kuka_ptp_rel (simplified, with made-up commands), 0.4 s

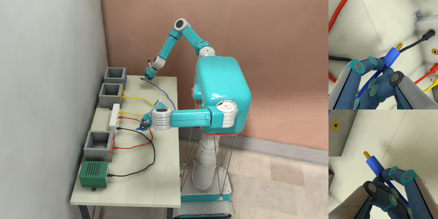R joints 87 87 -123 118 38 -44 -76, 440 -476 82, 48 -22 -85, -77 36 -53, 0, tips 0 23 80, 7 0 122, 0 -6 96, -7 0 122. L joints 91 25 -102 106 49 -70 -47, 464 39 85, 55 -1 -83, 79 32 52, 0, tips 0 -23 79, 8 0 123, 0 6 96, -8 0 123. Torso joints 489. Base. Camera 427 1278 1373, -6 -74 -67, -100 5 3

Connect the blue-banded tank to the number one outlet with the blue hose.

R: PTP_REL {A1 -2.32, A2 -3.58, A3 -0.08, A4 -14.93, A5 9.26, A6 17.16, A7 -22.14}
L: PTP_REL {A1 -1.01, A2 -7.12, A3 0.82, A4 -18.10, A5 2.90, A6 15.50, A7 -18.39}
